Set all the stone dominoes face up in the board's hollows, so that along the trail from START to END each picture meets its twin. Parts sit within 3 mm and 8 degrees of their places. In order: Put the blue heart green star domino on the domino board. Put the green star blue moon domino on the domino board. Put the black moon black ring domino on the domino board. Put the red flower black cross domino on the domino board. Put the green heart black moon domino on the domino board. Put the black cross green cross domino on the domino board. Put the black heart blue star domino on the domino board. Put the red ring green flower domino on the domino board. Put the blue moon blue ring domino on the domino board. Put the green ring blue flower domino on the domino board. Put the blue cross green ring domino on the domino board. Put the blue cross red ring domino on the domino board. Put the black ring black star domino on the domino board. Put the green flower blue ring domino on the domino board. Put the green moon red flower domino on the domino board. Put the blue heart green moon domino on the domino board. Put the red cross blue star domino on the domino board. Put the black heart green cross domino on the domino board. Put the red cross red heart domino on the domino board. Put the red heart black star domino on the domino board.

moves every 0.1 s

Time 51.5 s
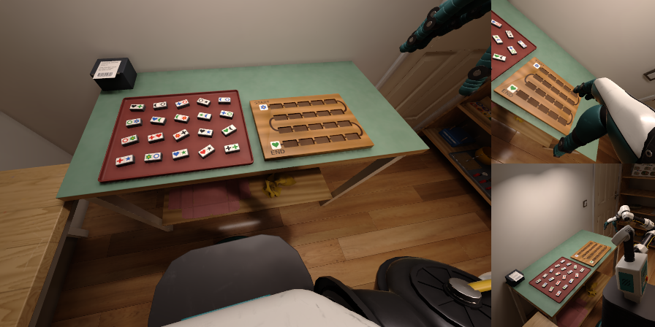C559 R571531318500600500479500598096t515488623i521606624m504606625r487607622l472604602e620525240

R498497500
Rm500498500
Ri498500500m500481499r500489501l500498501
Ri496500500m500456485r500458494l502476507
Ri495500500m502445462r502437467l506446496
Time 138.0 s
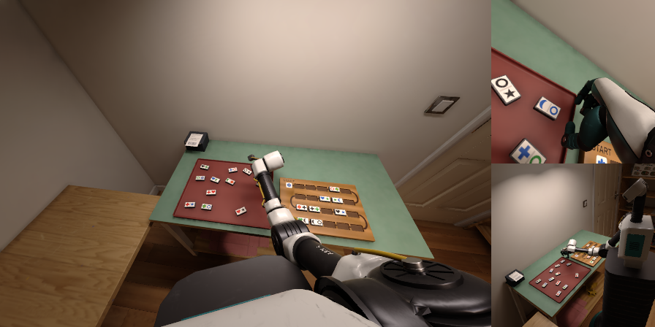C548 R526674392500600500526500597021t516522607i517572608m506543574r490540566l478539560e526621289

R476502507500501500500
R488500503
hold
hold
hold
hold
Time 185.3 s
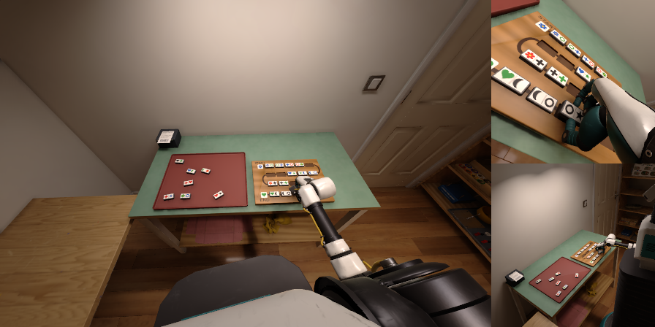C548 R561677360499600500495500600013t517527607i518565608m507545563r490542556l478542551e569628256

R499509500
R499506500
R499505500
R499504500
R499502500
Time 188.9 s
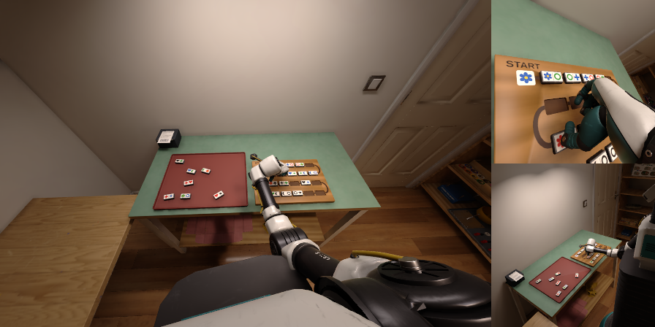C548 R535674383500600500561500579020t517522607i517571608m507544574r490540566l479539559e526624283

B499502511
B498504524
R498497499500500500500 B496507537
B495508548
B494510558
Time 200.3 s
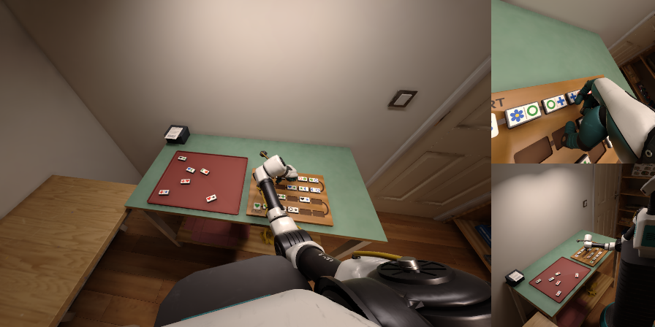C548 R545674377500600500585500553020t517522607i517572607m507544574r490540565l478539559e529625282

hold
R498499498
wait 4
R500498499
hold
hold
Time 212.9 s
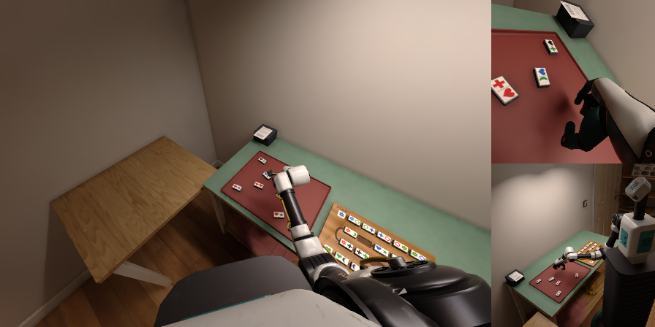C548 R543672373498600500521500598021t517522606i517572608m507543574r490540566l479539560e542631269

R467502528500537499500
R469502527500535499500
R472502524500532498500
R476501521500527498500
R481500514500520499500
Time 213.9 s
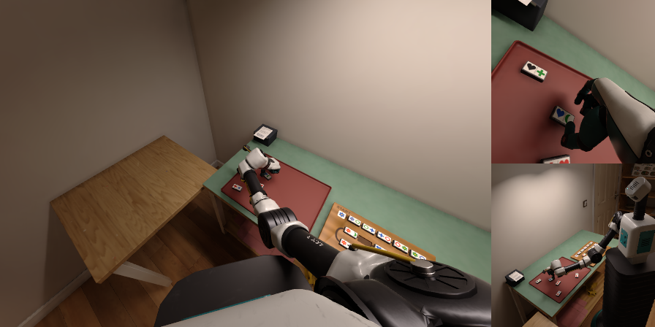C548 R526674389500600500580500560021t517522606i517572608m507543574r490540566l479539560e518616294

hold
R498503499
R498511499
R498516499501500500500t500501500i500498499
R499517499t500504499i500496498m500500498r500500498l500501498
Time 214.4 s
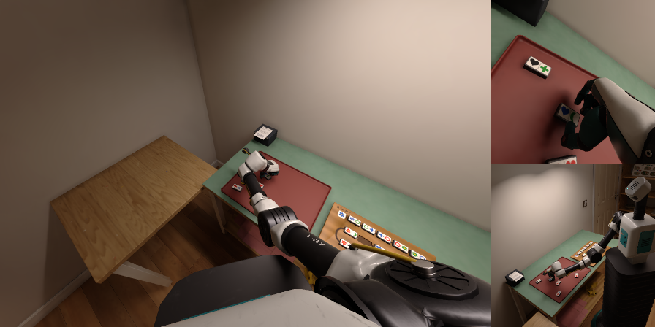C548 R526679389500600500580500560020t517522606i517571607m507543574r490540566l479539560e518615295

R500515499t501505500i501495500m499500500r500500501l500501500
R500510499m500500501r500500501
R500504499i500496501m500500501r500500501l501500501
R499500499t500497500i499500500
Rt500500499i500498499m500500499r500500499l500500499
Rt500503499i501496498m500500497r500500497l500500497
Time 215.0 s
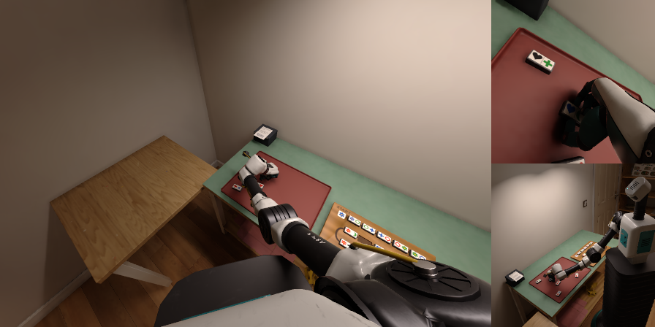C548 R526684389500600501580500560015t517525606i517567608m506543574r490540566l479539560e518614297

Rt500505499i501495498
Rm500500497r500500497l501500497
Rt500506498i501494498m500500497r500500497
R500497499i501493498m500500497r500500497l501501498
R500491499m500500497r500500497l500500498
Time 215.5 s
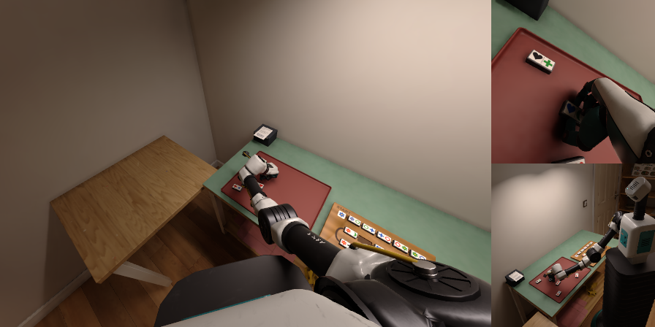C548 R526684389500600501580500560013t517527606i518566607m506543569r490540562l479540556e518614296

R500485498500499500500m500500497r500500497l500500498
R503479495500495500500
R509478490500490500500m500500497r500501498l500501498
R516477485500484500500
R521478480500478500500
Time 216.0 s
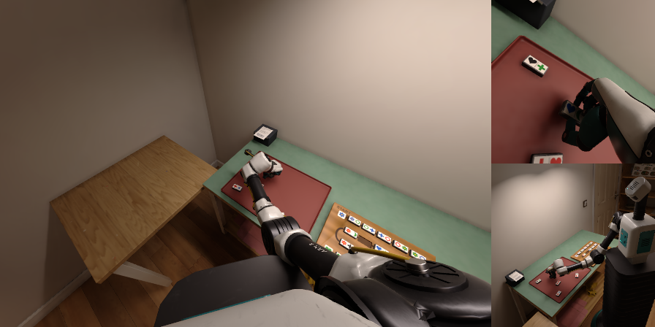C548 R530675386500600500571500570013t517527606i518566608m506543565r490541558l479541552e522621288

R526482474500472500500m500501498r500501499l500501499
R531488470500467500500
R535493467500463499500
R537494466501461499500m500501500r499501499
R536495466501461500500
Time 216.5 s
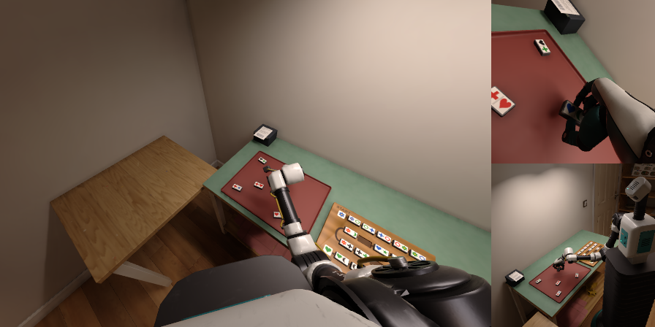C548 R546670371500600500520500598013t517527606i517566608m506545563r490542557l478542551e545631267

R535495467500462501500
R533496468499463500500
R533497469499464500500
R532497470500465501500
R531497471500467501500
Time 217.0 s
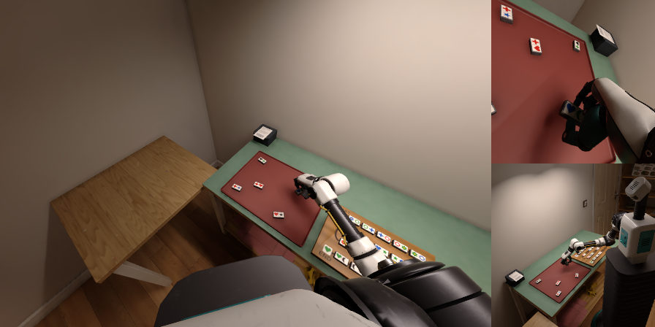C548 R562669355501600501456500590013t517527606i517566608m506545563r490542556l478542551e586618254

R530497472500469501500
R529498474499470501500
R529498475499471500500
R528498476499472500500
R528499476500471500500
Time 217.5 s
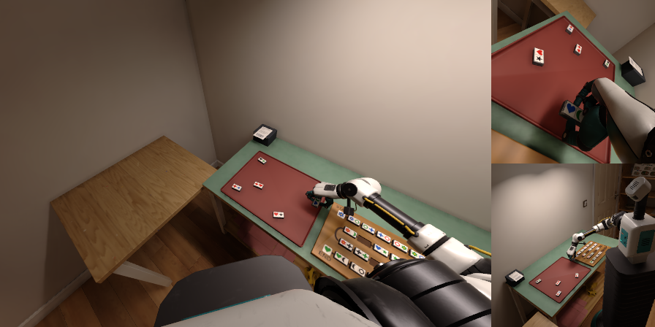C548 R577668340500600500416500554013t517527606i517566608m506545563r490542556l478542551e610591256

R530499475500470500500
R533499473500467500500
R536499470499464500500
R538499467499462500500
R539500466499461500500
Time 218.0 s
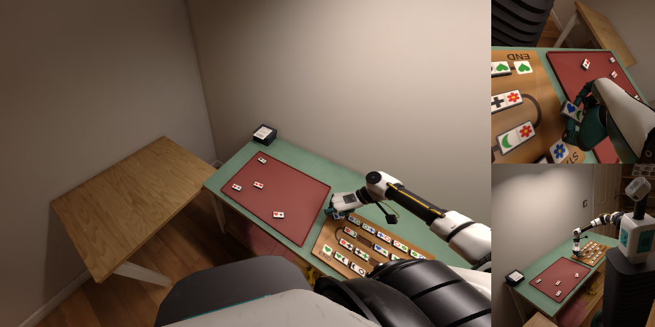C548 R593669326500600501400500496013t517527606i517566608m506545563r490542556l478542551e613582260

R538501465499461500500
R538501465499461499500
R537501467499463499500
R535501468499465499500
R528501474499471499500
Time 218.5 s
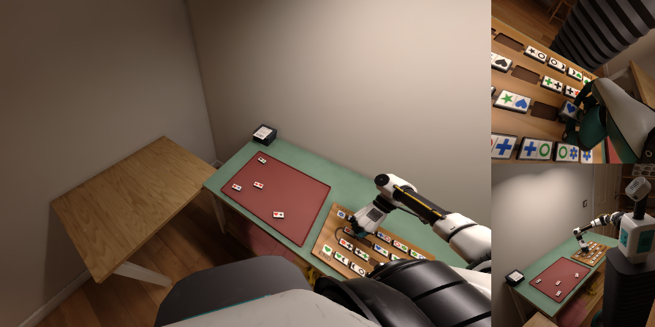C548 R612671308499600501425500434013t517527606i517566608m506545563r490542556l478542551e613584260

R520500482499480498500
R512499490499489499500
hold
R501498499500499499500
hold
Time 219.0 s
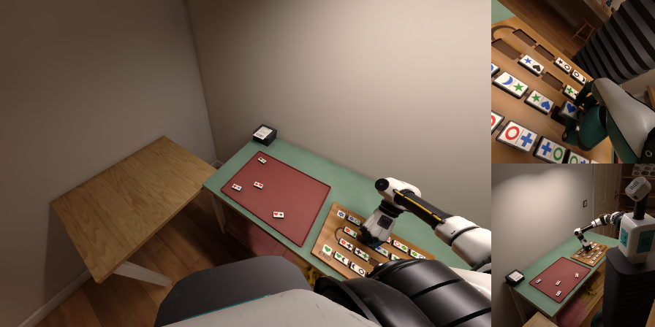C548 R617671304499600500439499421013t517527606i517566608m506545563r490542556l478542551e613583259

hold
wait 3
R498497500
hold
hold
R499498500
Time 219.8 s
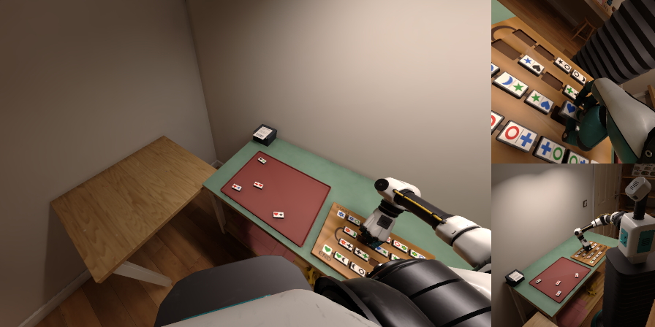C548 R617671304500600500439500421013t517527606i517566608m506545563r490542556l478542551e613583259

hold
R499500500
R499507499499500499500
R499514499
R498516499499500499500
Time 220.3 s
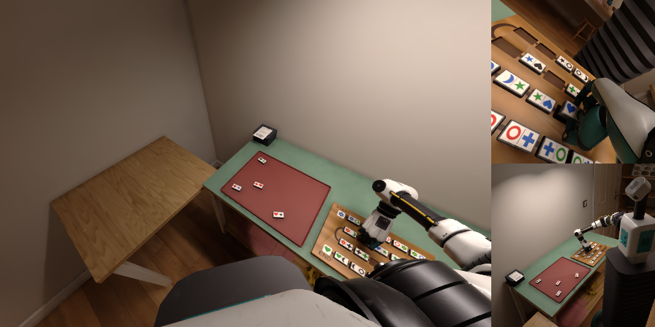C548 R618674304500600499439500421013t517527606i517566608m506545563r490542556l478542551e611589259

R498513500
R499508500
R499505499
R499504499
R498504500
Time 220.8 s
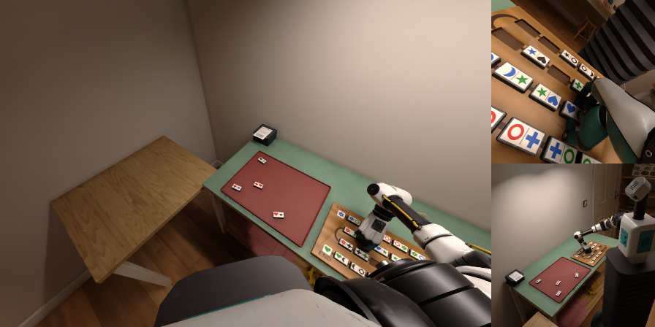C548 R618680303501600499439500421013t517527606i517566608m506545563r490542556l478542551e607596259

hold
hold
Rt501505498r500501499
R499499500t500502499i500497499r500501500
Rt500499500i500501500r500499500
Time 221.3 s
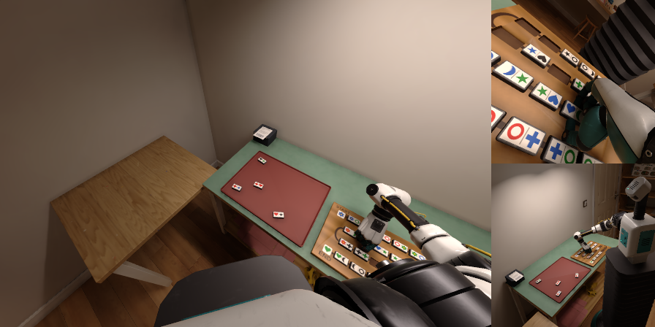C548 R618680304501600499439500421013t518527606i518566608m506545563r490543556l478542551e606596260

R499498500500500500500t500497500i500502500r500499500
R499496500t499497501i500503500
R500491500t499497500
R499486502
R494481508500505500500t500497500i500503500m500499503r500499502l500499501
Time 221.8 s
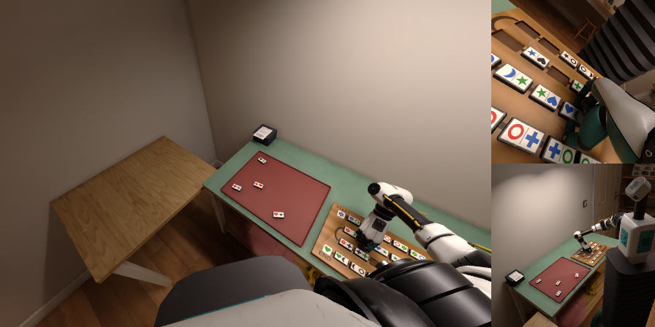C548 R618679304501600499439500421018t517524607i517569607m506545563r490542556l478542551e608594259

R488478517500510500500t500498500m500499507r500499504l500500503
R481482530500518501500i499502500m500498507l500499503
R475489541501524501500m500500506r500500506l501497504
R472498546501527501500m500500504l501498504
R473503544501526500500m500500503r500500504l501499503
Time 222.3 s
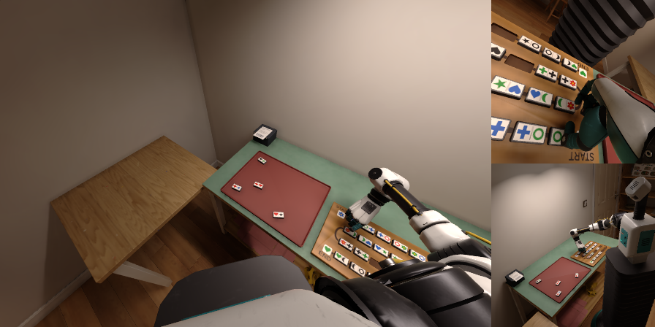C548 R608672320500600500417500444020t517522606i517572607m506544572r490540563l478539556e605595266

R479505533501520500500m500500502
R486504521501513500500r500500502l500500502
R493502510
R497500503500502500500
hold
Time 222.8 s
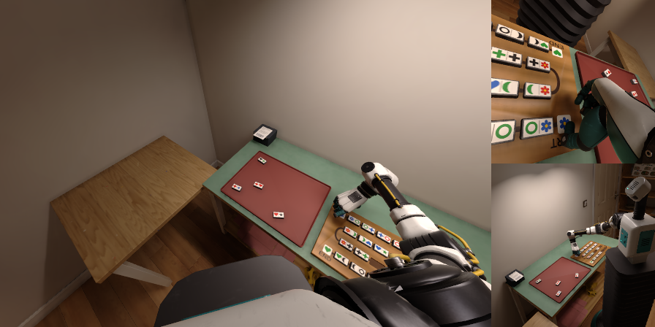C548 R602674330500600500407500463020t517522606i517572607m506544574r490541566l478539559e599601272

hold
hold
B501502506
R499498499 B502505517
B503509530
B504513542
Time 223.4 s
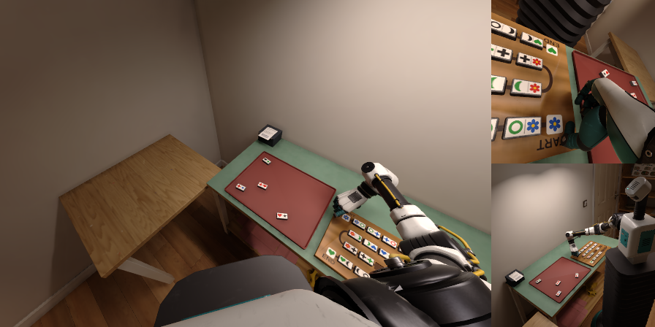C548 R602674330499600500407499463020t517522606i517572607m506544574r490541566l478539559e597601274

B505517553
B505520562
B506522569
R499498499 B507523574
B507524578
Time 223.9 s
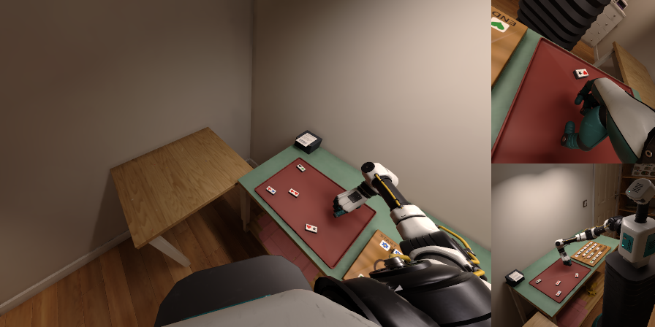C548 R602674330500600500407499463020t517522606i517572607m506544574r490541566l478539559e599601272

B506525580
B506525579
B506524577
B506522572
B506520566
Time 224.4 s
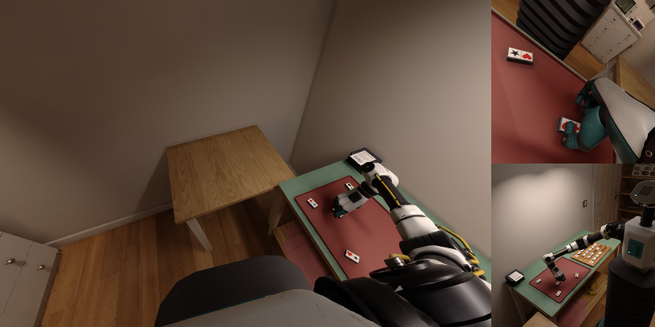C548 R602674330500600500407499463020t517522606i517572607m506544574r490541566l478539559e600601272

B505517556
B504514545
B503511534
B502507522
hold
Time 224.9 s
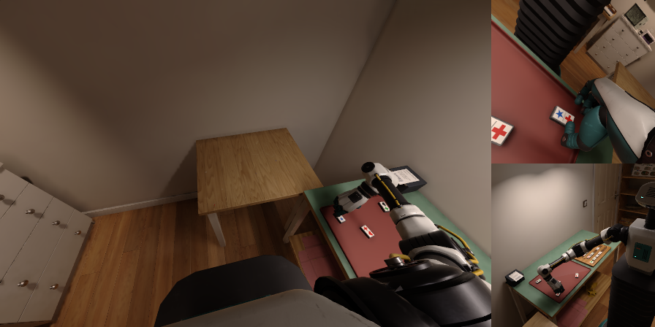C548 R603674330500600500407500463020t517522606i517572607m506544574r490541566l478539559e600601272

hold
hold
hold
hold
hold
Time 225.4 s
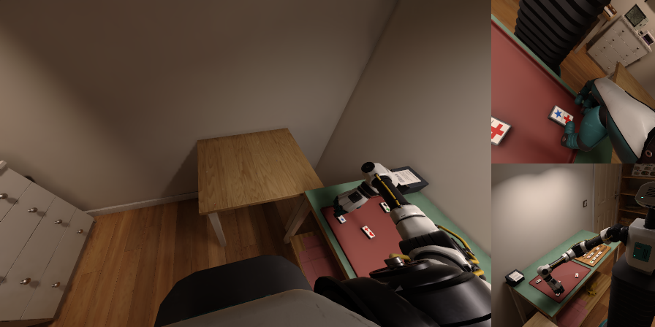C548 R602674330499600500407499463020t517522606i517572607m506544574r490541566l478539559e599601272

R499503498
R501509497
R502513497
R501513499500500499500
R500512499t500503499i500497499m500500499r500500499l501500499
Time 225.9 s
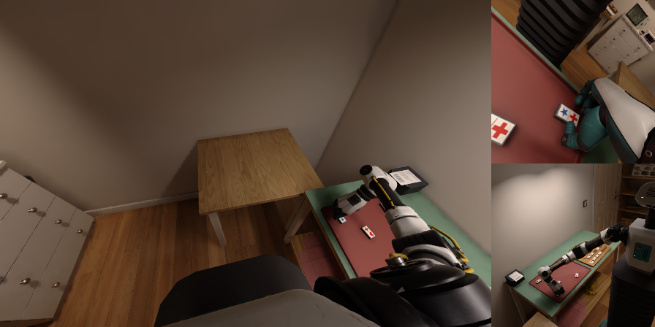C548 R603679329500600500407500463020t517522606i517572607m506544574r490541566l478539559e596603274

R499511499t500505500i500495500m500500501r500499500l501500500
R499507499m500500501
R498503499i500496501l500500501
R499500499t500497500i501495500
Rt500498499i500499499m500500499r500501500
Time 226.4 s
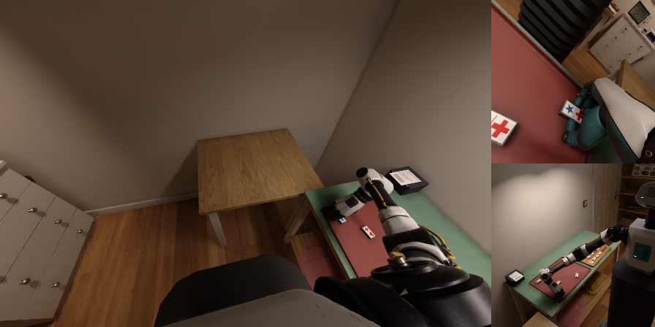C548 R603683329500600500407500463014t517526606i517566608m506544575r490540566l479539560e594605276

Rt500502499i500498498m500500497r500501498l500501498
Rt501506498i501497498r500500497l501500497
Rm500500497r500500497l501500497
Rt501506499i501494499m500500497r500500497l501500497
Rm500500497r500500497
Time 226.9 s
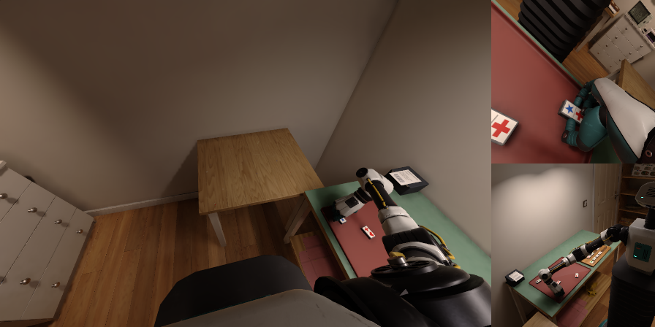C548 R603683329500600500407500463013t518527606i518566607m506544570r490540563l479539556e594605276

R499494499m500500497r500500497l500500498
R499488499i501494498m500500497r500500497l500500498
R500482501500503500500
R502477503500509500500i501494497m500500497r500501497l500501498
R504475506500516500500
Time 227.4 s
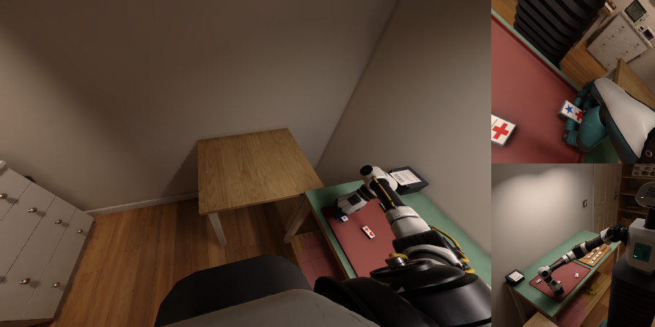C548 R604679330500600500406500466013t518527607i518565608m506544566r490540559l479539553e598602272

R507472510501524500500
R509476513501531500500m500501498r500501499l500501499
R510484514500535500500
R510492515500536501500
R511495516501537501500r499501499l500501499
